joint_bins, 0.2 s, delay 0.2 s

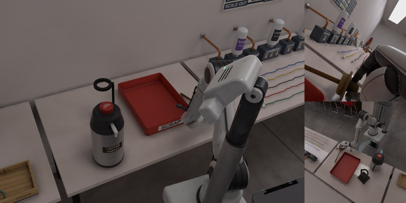R joints 10 38 126 -139 70 150, 591 -284 820, 28 -46 -85, 31 -79 53, 10, tips 21 43 176, 22 86 178, 9 63 98, -14 58 87, -30 57 78. Torso joints 504. Base. Camera -402 531 1986, 68 -30 -67, -35 -93 7

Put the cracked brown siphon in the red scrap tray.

113 119 126 142 137 124 0 128 128 128 128 128 128 128 128 126 127 129 126 128 128 127 128 128 128 128
